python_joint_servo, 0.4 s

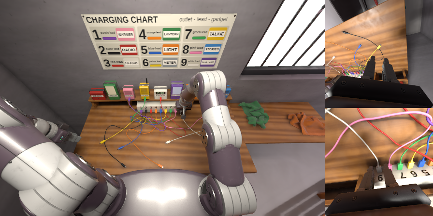R joints -7 60 -6 97 -5 13 8, 565 -129 885, 27 1 -96, -6 100 0, 29. L joints 56 -2 45 98 27 44 -105, 301 418 1026, 25 -19 -95, 49 87 -5, 24. Torso joints 752. Base. Head 0 52. Camera 18 1 1621, 61 0 -79, 0 -100 0
right.servo_j([-0.125, 1.041, -0.102, 1.699, -0.080, 0.231, 0.141])
right.gripper.move(0.029)
left.servo_j([0.976, -0.027, 0.777, 1.703, 0.470, 0.769, -1.833])
left.gripper.move(0.024)
torso.move(0.752)
base.move(0.000, 0.000, 0.000)
head.move(-0.002, 0.908)

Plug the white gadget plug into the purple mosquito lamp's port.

right.servo_j([-0.103, 0.927, -0.063, 1.808, 0.378, 0.205, -0.585])
